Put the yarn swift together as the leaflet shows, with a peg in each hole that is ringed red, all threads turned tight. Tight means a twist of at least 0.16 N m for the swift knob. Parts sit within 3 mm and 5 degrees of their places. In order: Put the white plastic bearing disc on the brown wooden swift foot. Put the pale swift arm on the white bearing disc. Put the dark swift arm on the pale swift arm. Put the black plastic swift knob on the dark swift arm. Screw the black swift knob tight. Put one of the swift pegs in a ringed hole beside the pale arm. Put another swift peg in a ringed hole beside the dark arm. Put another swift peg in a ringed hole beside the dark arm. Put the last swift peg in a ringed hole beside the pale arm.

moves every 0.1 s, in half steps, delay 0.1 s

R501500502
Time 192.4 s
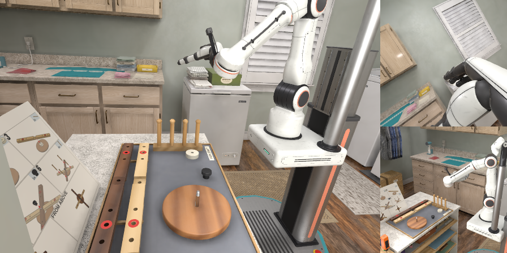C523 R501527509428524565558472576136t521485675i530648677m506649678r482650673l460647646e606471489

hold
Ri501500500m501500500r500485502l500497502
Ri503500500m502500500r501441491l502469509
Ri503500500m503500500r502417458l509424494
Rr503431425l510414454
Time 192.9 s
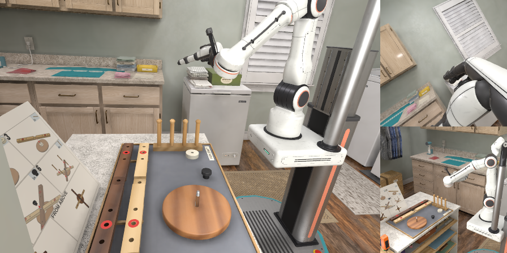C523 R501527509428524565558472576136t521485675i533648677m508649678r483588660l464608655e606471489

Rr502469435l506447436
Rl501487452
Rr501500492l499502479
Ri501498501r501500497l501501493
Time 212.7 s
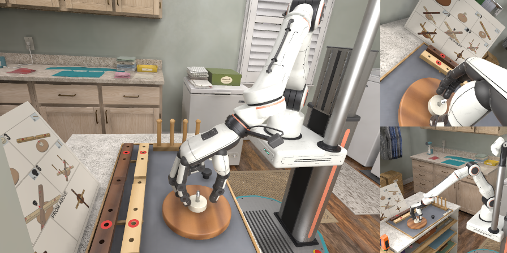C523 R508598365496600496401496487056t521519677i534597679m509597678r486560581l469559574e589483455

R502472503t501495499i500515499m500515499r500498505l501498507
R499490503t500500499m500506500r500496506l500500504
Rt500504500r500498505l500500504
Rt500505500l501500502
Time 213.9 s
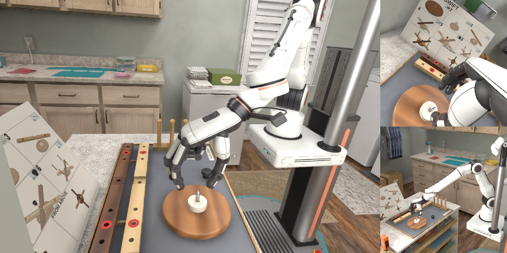C523 R505588368490599491401489488049t522533676i533603678m509603677r486557592l470556583e592479461

R460492541479500523500t500505500i500497500m500498500r500500501l500500501
R447498551481500522500t501518497i499493499m500493498r500501496l501501497
R436502559485500517500t500501500i500499500m500499500r499500500l501500500
R428508562491500508500t499493501i500502501m500502501r500500501
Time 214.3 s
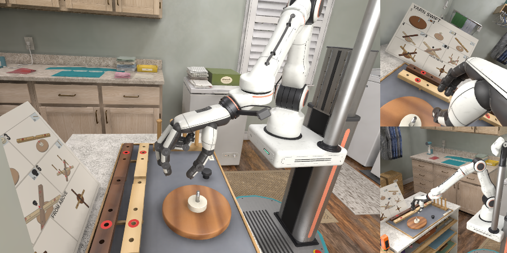C523 R493588378475594478404473490034t522543675i533597677m509598676r486557591l470556582e592477468

R422510563l500500502
R417510566r500500501l500500501
R420512564503502501500
R426518558508502495500
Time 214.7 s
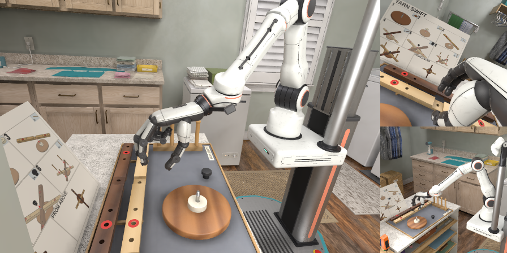C523 R475591392476594477404473490049t521532677i533601678m509602678r486557594l470555584e585478470

R440520544513502491500
R465518523517502489500
R487514506517502489500
R497514499517502489500
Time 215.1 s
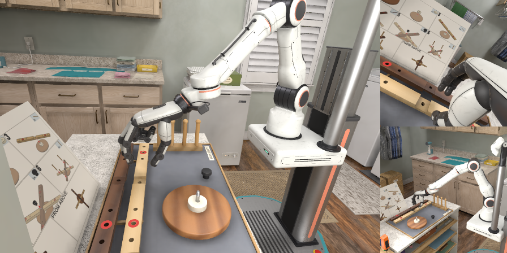C523 R467595398484598488402483489049t521532677i533601678m509602678r486557594l470555585e579482467

R499516498517502486500
R501516497516500487500
R502516499509500492500
R501516502503500498500
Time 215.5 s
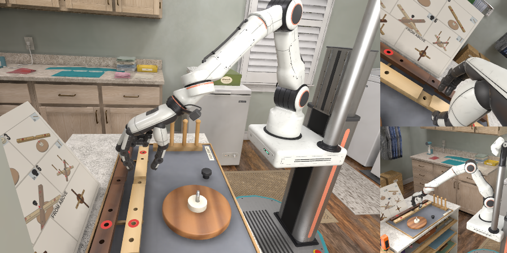C523 R467599398492600498401492488049t521532677i533601678m509602678r486557594l470555585e575484464

hold
R501500502500500500500
hold
hold
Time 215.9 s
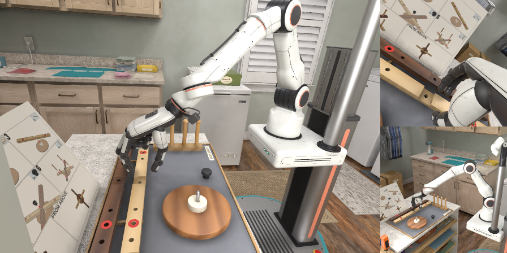C523 R467601398493600499401493488049t521532677i533601678m509602678r486557594l470555585e574485463

R503508501
R502518499500498500500
R502518499
R501508502
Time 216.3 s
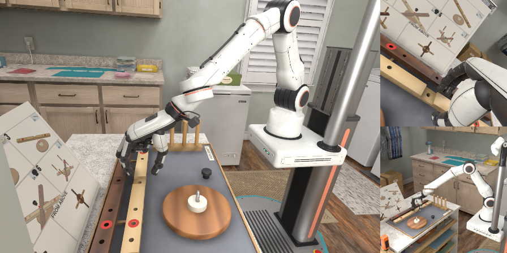C523 R467605397493600499401493487049t521532677i533601678m509602678r486557594l470555585e573486462

R508502505500502500500
R512498504
R515498505501504502500
R515498505i500500499
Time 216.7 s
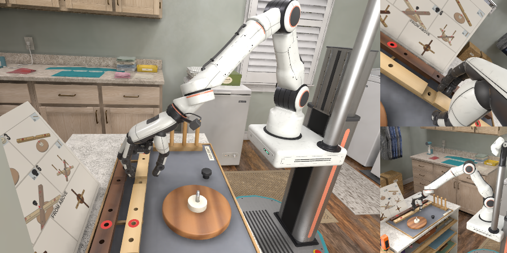C523 R469605398493600499401493489049t521532677i533602679m509602678r486557594l470555585e574486462

R509498503500502500500
R502498503499504498500
R497496502
R494496502500502500500
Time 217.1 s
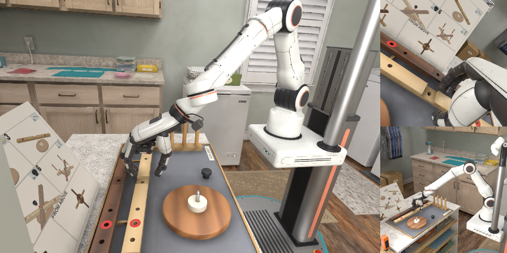C523 R470605398493600499401493491049t521532677i534602678m509602678r486557594l470555585e574486462

R496500501
R501506502
R501508502
R502508503
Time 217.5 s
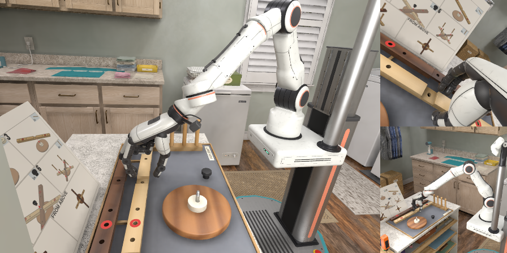C523 R469606398493600500401493491049t521532677i533602678m509602678r486557594l470555585e573486461

R502506503
hold
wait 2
Rt500505500i500497500m500495500
hold
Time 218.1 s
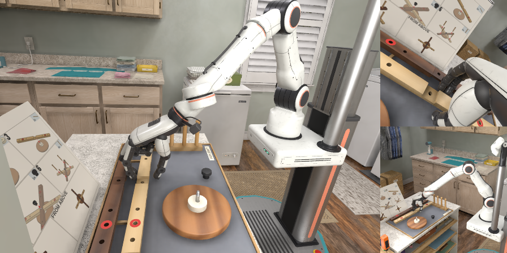C523 R469607398493600499401493491049t521532677i533602678m509602678r486557594l470555585e573487461

Rt500505500i500497500m500495500
Rt500504500i500497501m500501500
Rt500504500i500497501m500501500
Rt500504500i500496500
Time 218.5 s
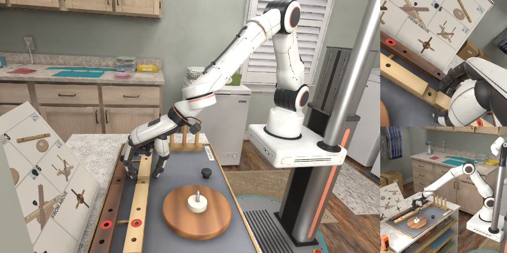C523 R469607398493600499401493491039t521538677i534598678m509599678r486557594l470555585e573487461

Rt500504500i500499500
Rt500504500
Rt500499500i500498500m500499500
Rt501511497i499492498m500494498r500500498l501500498
Rt502523493i498486496m500488496r500500496l501500496
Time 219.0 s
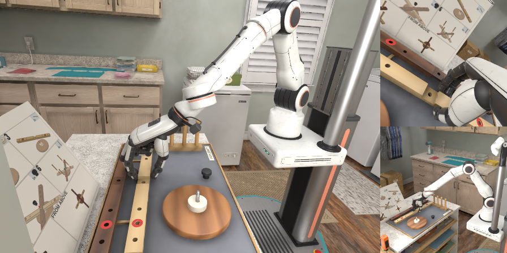C523 R469607398493600500401493492035t521541677i534596679m509599678r486557594l470555585e573487461

Rt503532489i498483495m499485495r500500496
R501490502r500500496l501501496
R503480501t503531489i498483495r500500496l501501496
R504464499r500501496
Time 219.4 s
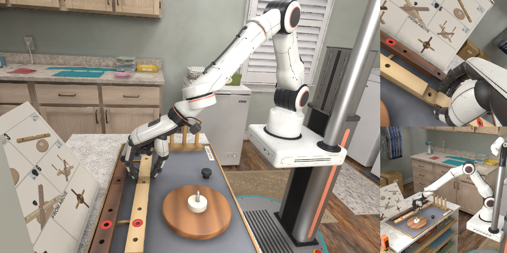C523 R469606398493600500401493491030t521544676i533595678m509595677r486557589l470556580e574486461

R508450497500498500500r500501496l500501497
R523442487500490500500r500501496l500501497
R543446474500480500500
R560456461497472499500r500501497l500501497
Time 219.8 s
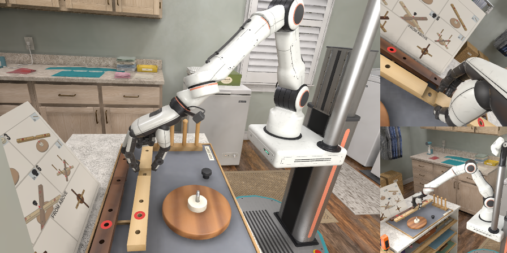C523 R472596395493600499401493486030t521544676i533595678m508595677r486557584l470557575e579482465

R569468455497468499500
R574476452499466498500r499502498l500501498
R574476449499466498500
R571478451498466497500
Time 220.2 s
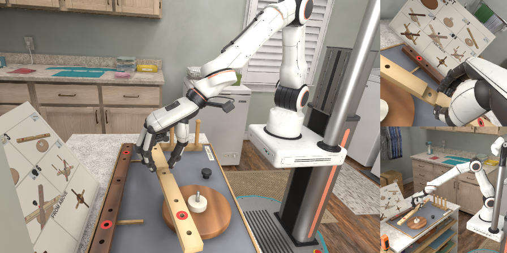C523 R487590385493600498407493463030t521544676i533595678m508595677r486559581l469559573e587478468

R567478456498468497500r500502498l500501499
R560484461496472498500
R549494468496478498500
R533506481498484497500
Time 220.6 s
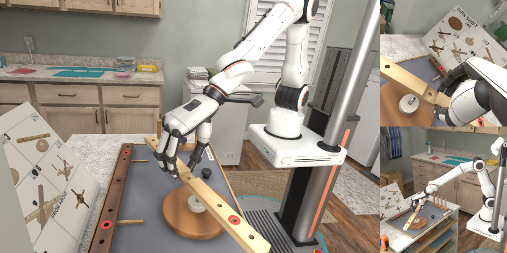C523 R500586375494600495418492444030t521544676i533595678m508596677r486561579l469560572e591477469

R516516492
R504514499
R503506501
hold
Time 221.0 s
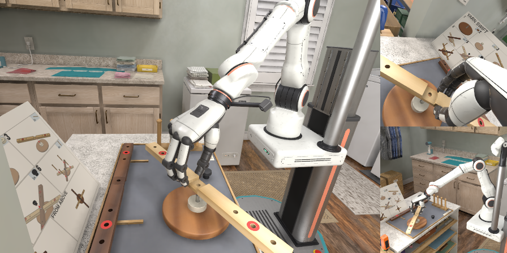C523 R504589372495600495421493439030t521544676i533595678m508596677r486561579l468560572e590477468

hold
hold
R502502503
R503508505497500499500
R503512505
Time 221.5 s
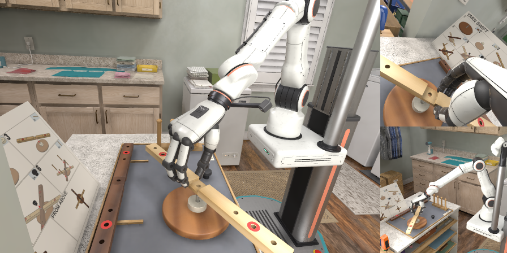C523 R504590373496600494421493439030t521544676i533595678m508596677r486561579l469560572e590477468

R502512503
R502514503
R502512503
R501508502
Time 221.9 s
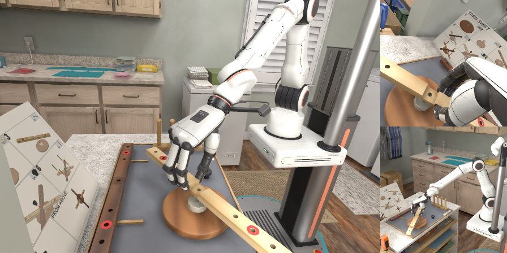C523 R504594373496600494421493439030t521544676i533595678m508596677r486561579l469560572e589478467

R501504502
R501502502
R499500503
R498500501
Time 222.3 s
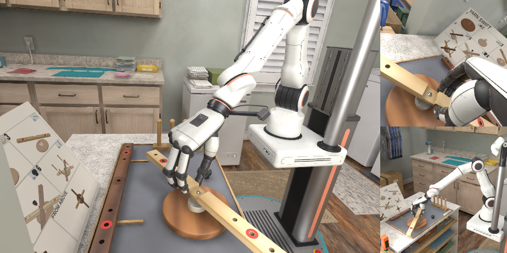C523 R504595373496600494421493440030t521544676i533595678m508596677r486561579l469560572e589478467

hold
hold
hold
R502506503
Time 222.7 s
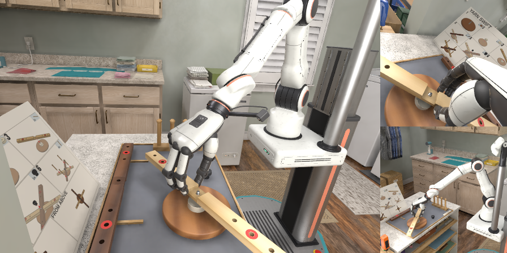C523 R504596373496600494421493439030t521544676i533595678m508596677r486561579l468560572e588478467

R502516503
R501518502
R501512502
R501504502
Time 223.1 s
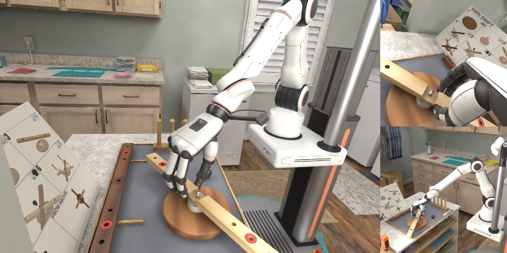C523 R504599373496600494421493440030t521544676i533595678m508596677r486561579l468560572e587479465

R502500503
hold
hold
R501500502t503523493i499487497m500490497
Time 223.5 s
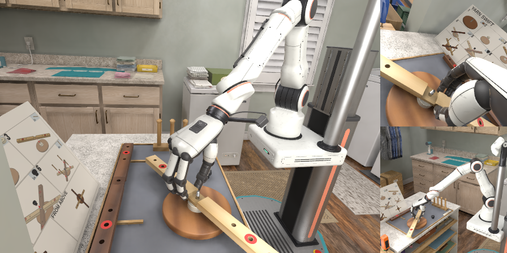C523 R504599373496600494421493439030t521544676i533595678m508596677r486561579l468560572e587479465

Rt501508498i500495499m500496499
Rt500499500i500501500m500501500
Rt500499500
Rt500499500i500502500m500502500
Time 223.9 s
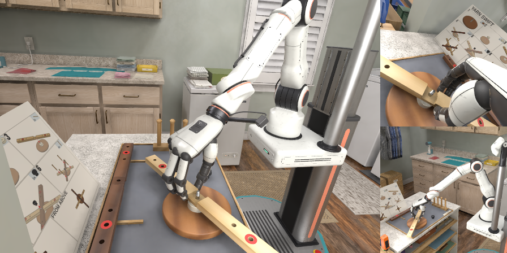C523 R504600373496600494421493440034t521542676i534596678m509597677r486561579l468560572e587479465

Rt500498500i500502500m500502500
Rt500493500i500506500m500506500r500499502l500499502
Rt500488500i500507500m500508500l501496504
Rt501491500i500504500m500505500r500497509l501498506
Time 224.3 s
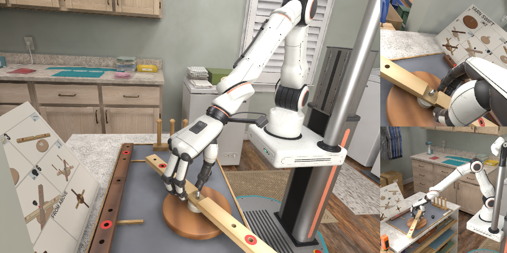C523 R504600373496600494421493440043t521537676i534601678m509602677r486560580l468559573e587479465

Rm500500501r500498506l502497505
Rm500498500l501499507
Rm500498500r500498505
R501496502l500501504
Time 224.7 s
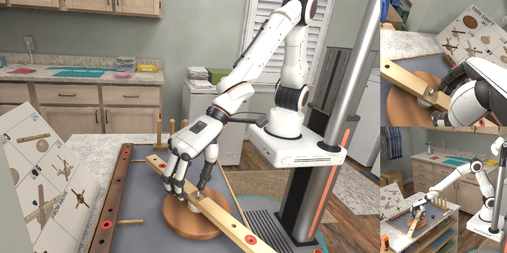C523 R504600373496600494421493440052t521530676i534603678m509603678r486557588l470555582e587479465

R499486503r500499504l501500503
R501474504501500502500r500500502
R494466506502502506500r500501502
R489464509502506511500
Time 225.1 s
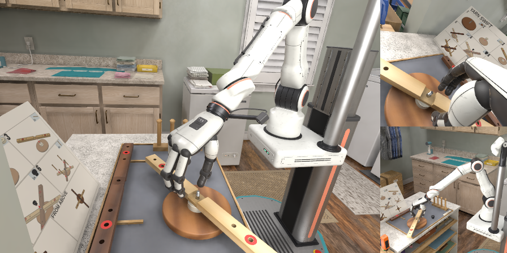C523 R503595373494600494420492440052t521530676i534603678m509603678r486556593l470555584e589478467

R482472512503510515500
R480480513502512518500
R477484513503512519500
R469480518505514523500
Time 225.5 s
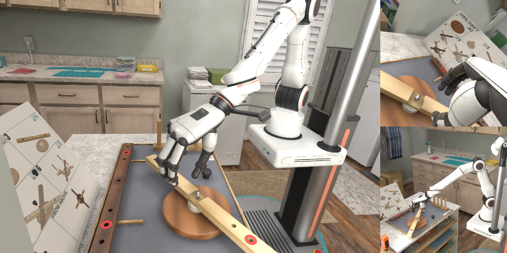C523 R499591376483599497418484446052t521530676i534603678m509603678r486557593l470555585e591477468

R458478523505518526500
R440484529501522523500
R423490536499524517500
R412498541497524509500
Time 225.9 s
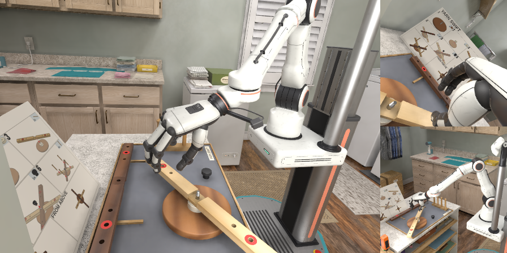C523 R484587382467594503414471459052t522530676i534603678m509603678r486557593l470555585e589479466

R405504545493522504500
R408506546492520503500
R411506546492522503500
R413512545493522500500
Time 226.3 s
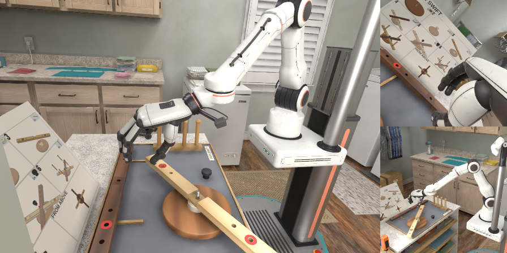C523 R464588392466594503409468476052t522530676i534603678m509603678r486557593l470555585e580483463

R418520542493520493500
R440530529493514483500
R468538516494506476500
R487540506495502474500
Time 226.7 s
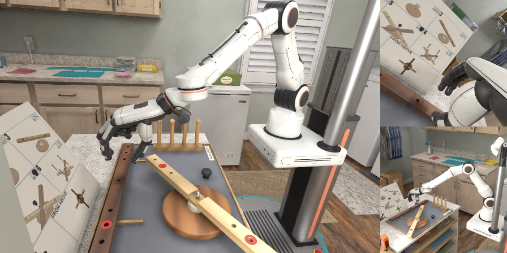C523 R451595398479598502403479487052t522530676i534603678m509603678r486557593l470555585e570488461

R493534504495500477500
R497532502496498483500
R498530504498500489500
R500528500
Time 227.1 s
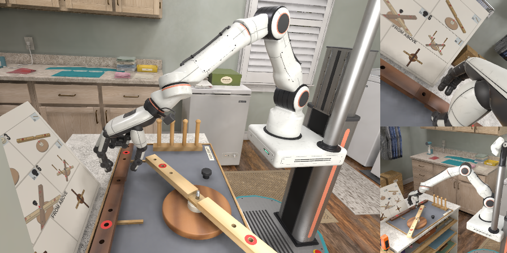C523 R451604398493600500401493487052t522530676i534603678m509603678r486557593l470555585e564493460

R501522502497500499500
R502514503
R502504503500500500500
R501498502
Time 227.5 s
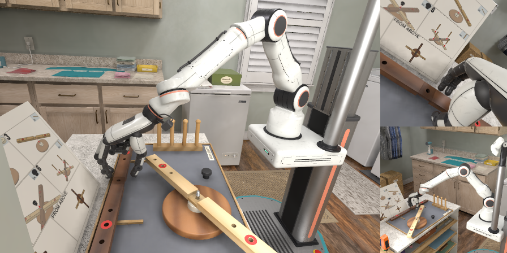C523 R451607398493600499401493487052t522530676i534603678m509603678r486557593l470555585e563494459

hold
Ri500499500
Rt500504500i500495500m500495500
Ri500495500
Ri500494500m500495500
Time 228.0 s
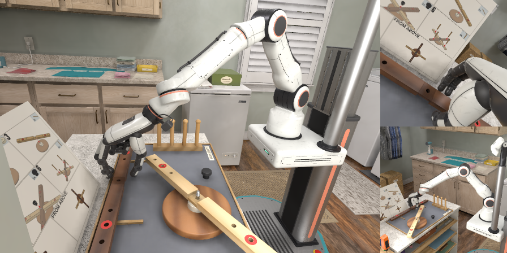C523 R451607398493600499401493487047t522532676i534600678m509600678r486557593l470555585e563494459

Rt500503500i500494500m500495500
Ri500494500
Rt500503500i500499500m500495500
Rt500503500m500495500
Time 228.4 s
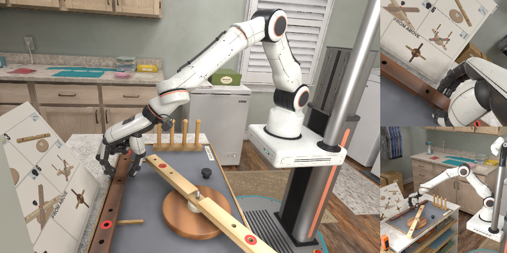C523 R451607398493600499401493487037t522536676i534594678m509594678r486557593l470555585e563494459

Rt499503500m500495500
Rt499504500m500501500
Rt500506499i499495499m500497499l500500499
Rt502518495i499489497m500491496r500501497l500501497
Rt503529491i498484496m499484494r500500496l501500496
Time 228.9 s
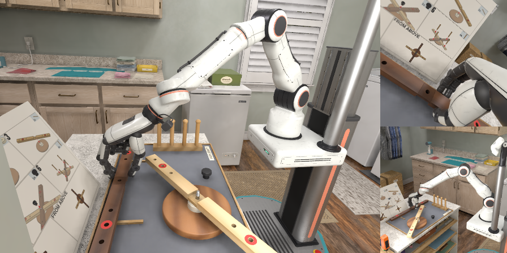C523 R451607398493600499401493487033t522539676i533593678m509593678r486557593l470555584e563494459

R501490502t503531490i498485495m499483493r500500496l501501496
R501476502t503531490i498484495m499483493r500500496l501501496
R504458502r500500496
R507444500500502500500m500484494r500501496l500501497
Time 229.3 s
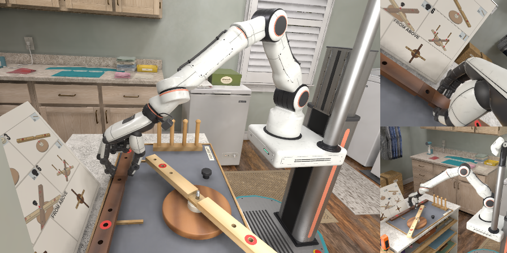C523 R451604398493600499401493487030t522540676i533591677m508590677r486557588l470557579e564492460

R520436494498508501500r499501496l500501497
R538436489498514501500
R557448482500522500500i498485496r499501496l500501497
R573468473499532498500
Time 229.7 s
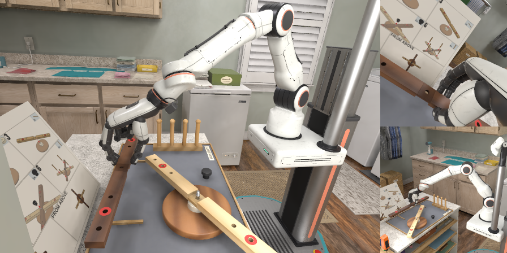C523 R456591396492600499400492495030t522540676i534591677m509591677r486558583l470558575e572487461

R585484469499536498500l500501497
R590492470499538498500t503532489r500502498
R588496471499536498500
R589496468499536498500
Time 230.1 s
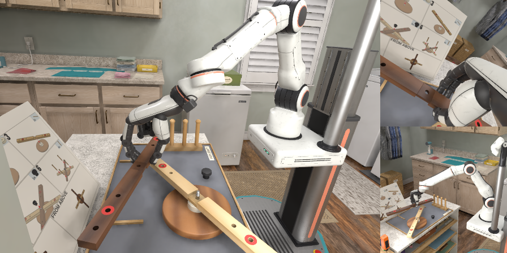C523 R474588389492600500403492523030t522540676i534591678m509591677r486559580l469559572e579486456

R589496468499538498500
R589496468499538498500
R587496469501536497500
R589498468501536497500
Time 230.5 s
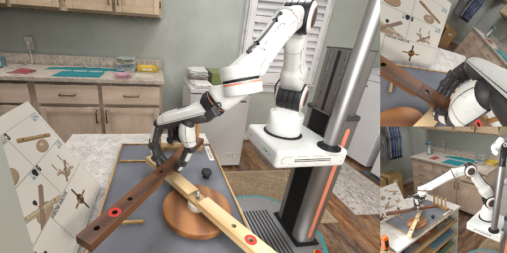C523 R493588382491600501413492549030t522540676i534591678m509591678r486560580l469559572e584487449

R587498469499536498500
R582498472499534498500
R572500475501530497500
R558508479501526497500
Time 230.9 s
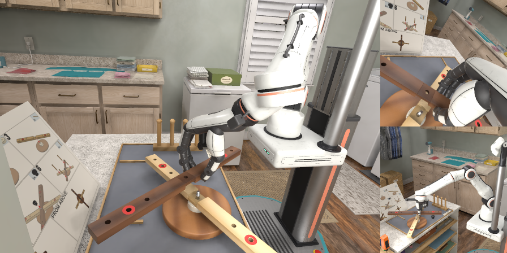C523 R511587375491600502429492570030t522540676i534591678m509591678r486560580l469559572e588492441

R537516488498516497500
R518520495499508498500
R506516501
R501506502499500498500
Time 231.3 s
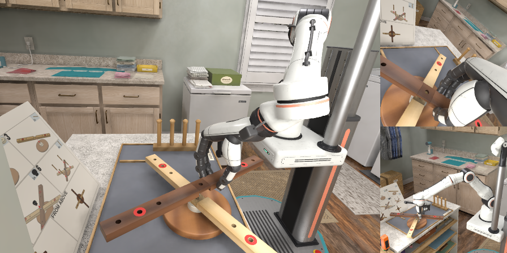C523 R518590372492600503437492577030t522540676i534591678m509591678r486560580l469559572e588494438

hold
hold
hold
R499500506497498502500
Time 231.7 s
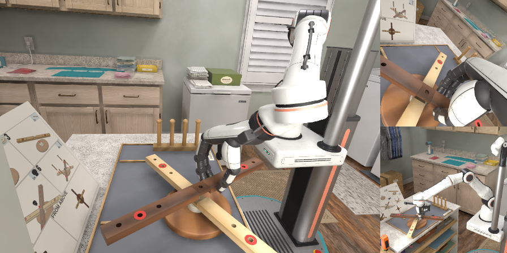C523 R518592372493600503437493577030t522540676i534591678m509591678r486560580l469559572e588495438

R495504508494498502500
R497506509493498500500
R497506509494498502500
R500508507496498501500
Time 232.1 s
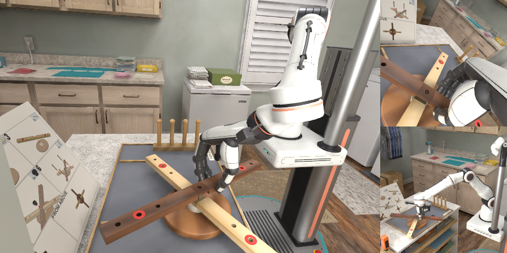C523 R517593373493600500436496577030t522540676i534591678m509591678r486560580l469559572e588493439

R501508504496498501500
R499506503
R500504500
R501506502
